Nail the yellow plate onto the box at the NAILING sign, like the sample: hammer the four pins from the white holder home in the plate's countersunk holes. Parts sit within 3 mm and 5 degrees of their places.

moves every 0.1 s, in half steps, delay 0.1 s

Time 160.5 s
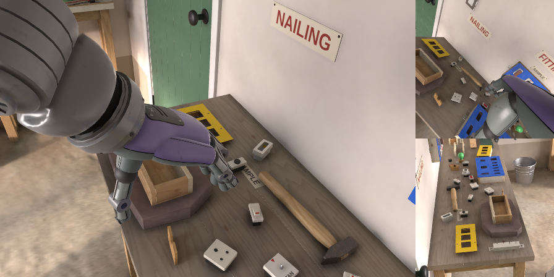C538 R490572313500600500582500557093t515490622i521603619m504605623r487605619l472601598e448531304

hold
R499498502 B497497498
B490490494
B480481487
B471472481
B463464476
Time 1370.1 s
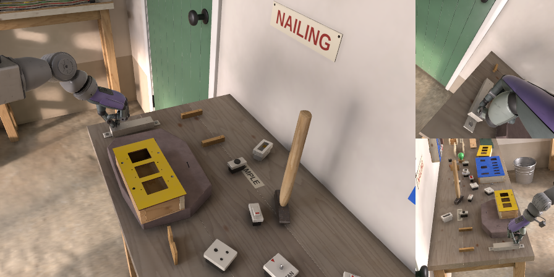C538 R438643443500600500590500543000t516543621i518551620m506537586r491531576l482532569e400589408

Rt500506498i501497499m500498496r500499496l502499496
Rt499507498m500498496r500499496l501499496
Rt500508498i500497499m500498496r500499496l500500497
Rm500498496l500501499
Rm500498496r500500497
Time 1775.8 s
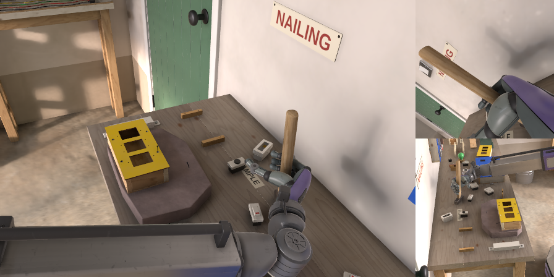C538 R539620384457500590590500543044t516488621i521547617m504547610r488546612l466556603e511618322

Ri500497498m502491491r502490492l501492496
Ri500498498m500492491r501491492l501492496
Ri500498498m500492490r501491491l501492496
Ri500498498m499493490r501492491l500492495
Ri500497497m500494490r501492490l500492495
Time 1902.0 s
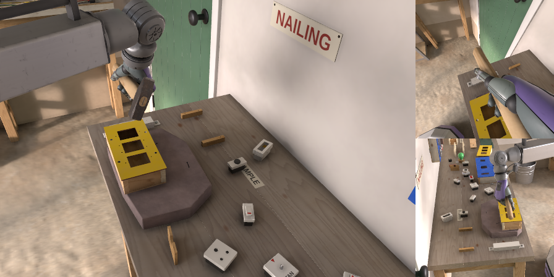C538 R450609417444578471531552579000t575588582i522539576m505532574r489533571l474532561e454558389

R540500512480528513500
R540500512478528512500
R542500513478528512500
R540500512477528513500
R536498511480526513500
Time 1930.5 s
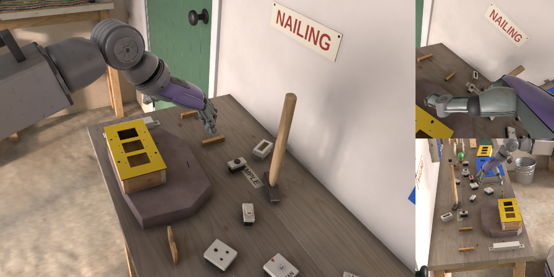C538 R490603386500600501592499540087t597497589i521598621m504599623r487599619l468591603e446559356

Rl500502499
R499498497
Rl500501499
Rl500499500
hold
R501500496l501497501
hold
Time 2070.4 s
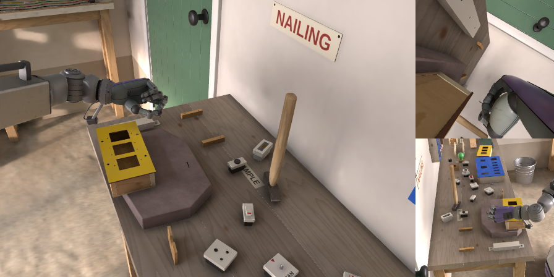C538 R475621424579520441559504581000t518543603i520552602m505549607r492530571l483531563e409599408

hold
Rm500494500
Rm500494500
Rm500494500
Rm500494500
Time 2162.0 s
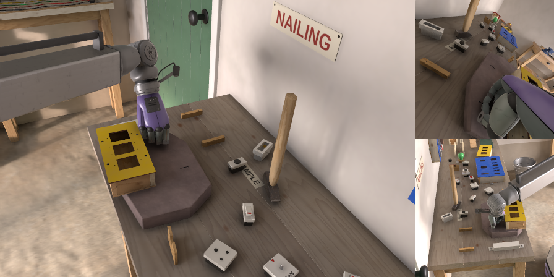C538 R473644426501599512532511406000t518541602i520552602m506533581r492530573l483532564e446587424

hold
Rm500500498r500500497
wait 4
R501500498
hold
R499498497500502500500
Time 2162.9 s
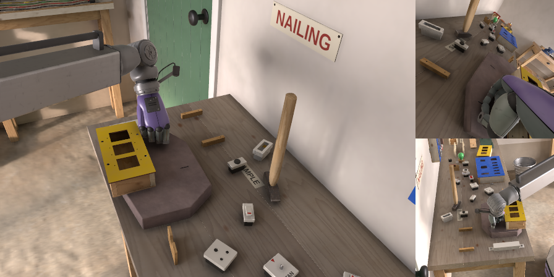C538 R473644426501599512532511406000t518541602i520551602m507533577r492530570l483530561e446587424

R499494497
R499490497
R499488497t501503499i501497497m500500499r500500498l500501501
Rt500502499r500500497l500501500
Rm500500498
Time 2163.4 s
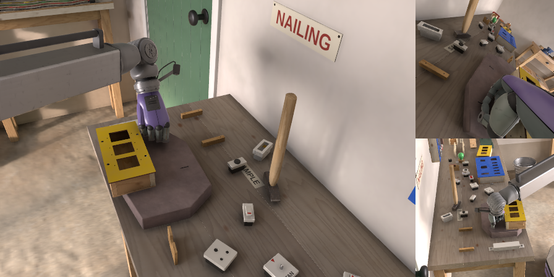C538 R473642426501599512531511406000t518542603i520552602m507533576r492530569l483531561e447586424

Rt500502499
Rm500500498r500500497l501500500
Rt500503499
Rl501500499
Rm500500499
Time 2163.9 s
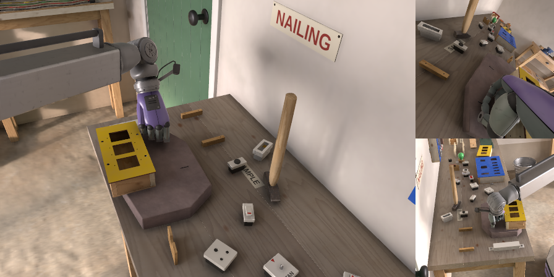C538 R473642426501599512531511406000t518542602i520552602m507533574r492530567l483531560e447586424

hold
hold
R500500500l501500501
R500502500
R498504499m500500501
R498504499r499500500l500500502
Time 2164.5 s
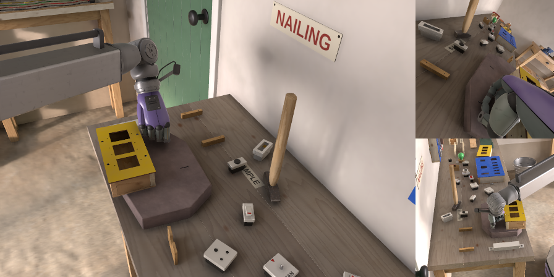C538 R473643426501599512531511406000t518542602i520552602m507533573r492530566l483531559e447586424

hold
Rm500500501
hold
hold
Rt500502499i500497498m500500502r500500501l501500502
Rt500498500i500502500m500501506r500500503l500501504
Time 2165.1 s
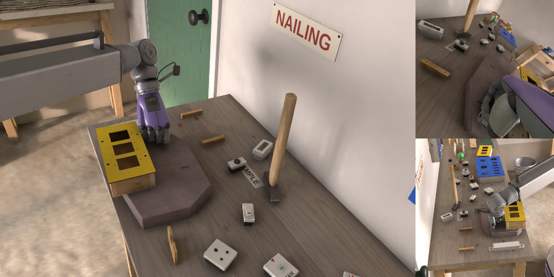C538 R473644426501599512531511406000t518542602i520552602m507533575r492530567l482531560e447587425

Rt500495503i499507502m500503510r500502505l500501508
Rt500494502i499508502m500501507r499502506l500501505
Rm500502507
Rt500496501i499505502r500501503l500501502
Rt500498500i499505502r500500502l500501502
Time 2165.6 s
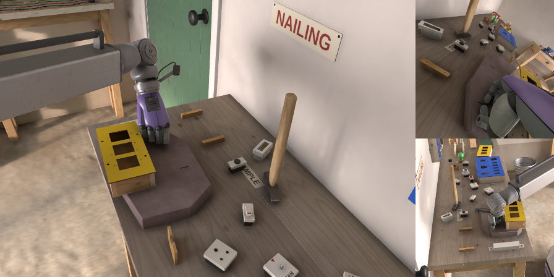C538 R473643426501599512531511406000t518537604i520558603m507535585r491531575l482532566e446587425

R499500497502500501500i498505502l500501502
Rr500500501l500500502
Ri498505503r500500501
Rr500500501
Rl501500501
Ri498506504l501500501
hold
Rl500500501
Ri498506504
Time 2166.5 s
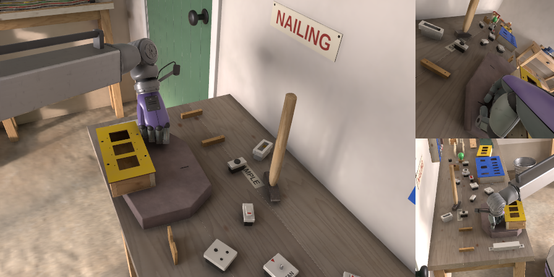C538 R473643426501599512531512406000t518535604i519559603m507536587r491532578l482532570e447587424

hold
Ri498507504
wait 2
R499498497i498507504
R498494499
R497490501i498507504
R496486502
R495484504i499503501
R494484506i500497499
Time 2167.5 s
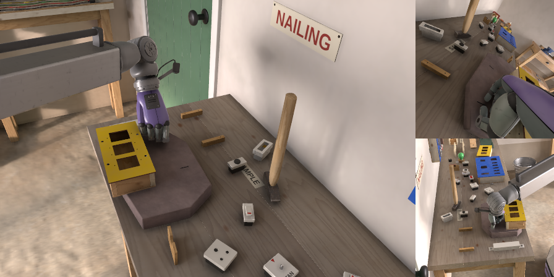C538 R473642427500599512531512406001t518535604i517566607m507536587r491532578l482532570e446585425

R496488502i501495497
R498494499i501495497
hold
hold
Ri500499500
Ri500499500
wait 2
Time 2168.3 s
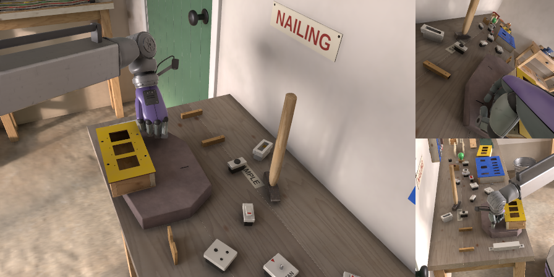C538 R472640428500599513531512406000t518535604i518560605m507536587r491532578l482532570e446584426

hold
R501502496500494500500
R503508492501488498500
R504512491501486498500
R505510489501488498500
R504504493501492498500
R501500496
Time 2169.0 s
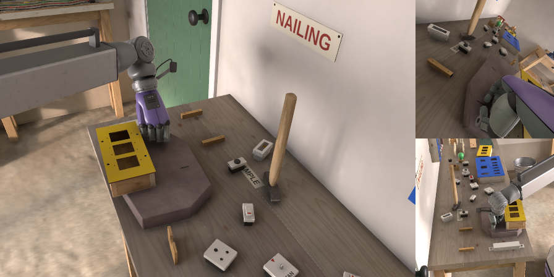C538 R473642427500599513539512409000t518535604i519560605m507536587r491532578l482532570e445586423

hold
R498498499500500500500
hold
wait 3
R501498496
hold
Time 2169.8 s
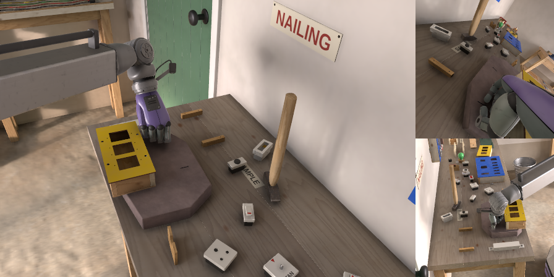C538 R473643426500599513540512409000t518535604i519560605m507536587r491532578l482532570e444586423

hold
hold
R498496499
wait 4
R498500499
R498504499
R499506497
R499506497
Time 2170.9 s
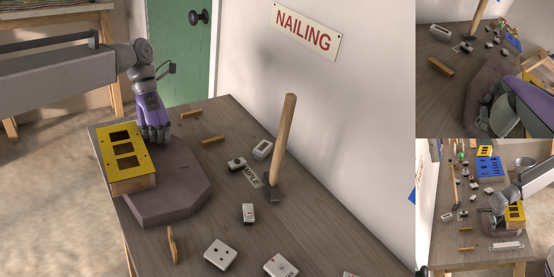C538 R473643426500599513540512409000t518535604i519560604m507536587r491532578l482532570e444586423

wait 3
Ri500502502
hold
hold
Ri499502502
R500502500
hold
hold
R499502497i499502503
hold
hold
Ri499503502
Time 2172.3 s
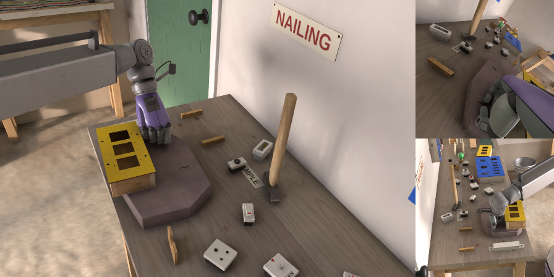C538 R473643426500599513540512409000t518535604i519559604m507536587r491532578l482532570e444587423

Rt500502500i500500501
Rt500502499i500499499m500500499
R498504499t500504498i501496498m500500497r500499498l501500499
Rt500507496i501493496m500498496r500499496l502499496
R500502500t500507497i501493497m500498496
R501502498t500499502i500503502m499501502r500500501l500501502
R499502497t500497501i499504503m499501503l500501502
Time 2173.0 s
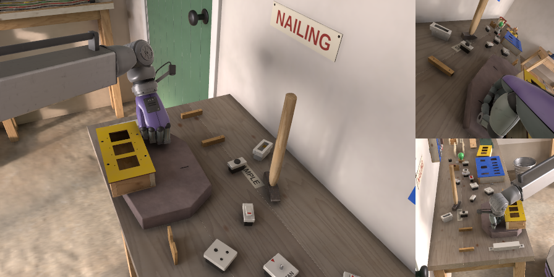C538 R473644426500599513540512409000t518541602i520554601m507534583r492531575l483531567e444587423

R499502497t500496502i499505503
R499504497t500497502i499505503m500501501l500501502
Ri499506504m500501501
Rt500498502
R499506497t500497503i498507505
Ri498508505l500500501
hold
R499504497t499496504i497509506
Ri497509506
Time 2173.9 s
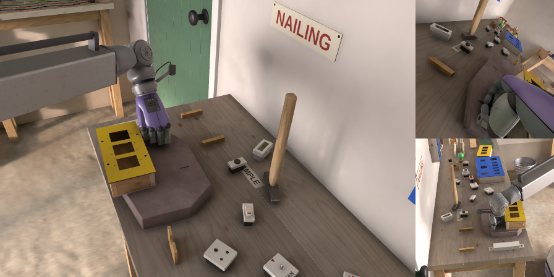C538 R473644426500599513540512409000t518539603i520555602m506536587r491531578l482532570e444587423

R499506497i497510506
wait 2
Rt500501501i500500502
R499506497t500503500i500497500
R499504497t500504500
hold
R499504497
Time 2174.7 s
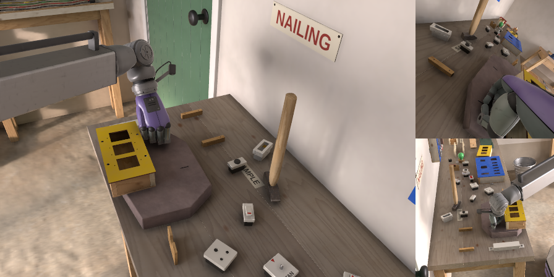C538 R473644426500599513540512409000t517540603i520554602m506536587r491531578l482532570e444587423

Ri500499500
Rt500502501
hold
Rt500498501
Rt501500499i501497498m500499498r500500498l501500499
